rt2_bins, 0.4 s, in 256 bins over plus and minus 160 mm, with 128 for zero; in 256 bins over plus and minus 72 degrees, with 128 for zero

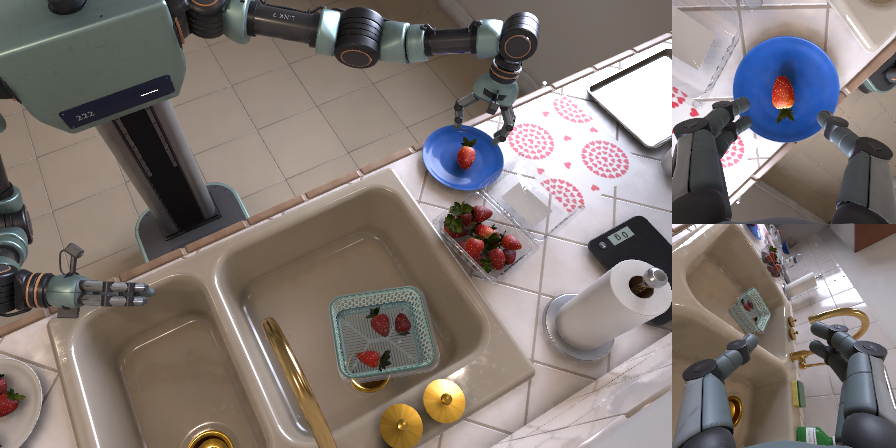R 534 -95 347, 43 88 -19, 42 -1 91, 58, tips 0 -38 146, 12 37 147, -12 37 147. L 485 692 298, 9 -15 -98, -77 -64 3, 74, tips 0 46 145, 12 -45 147, -12 -45 147. Camera 957 64 1167, -41 23 -88, 47 88 1

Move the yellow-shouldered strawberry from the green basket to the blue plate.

0 128 128 128 128 128 128 137 128 128 128 128 128 128 128 128 128 126 130 142 128 128 128 105 128 128 128 128 128 128 128 128 128
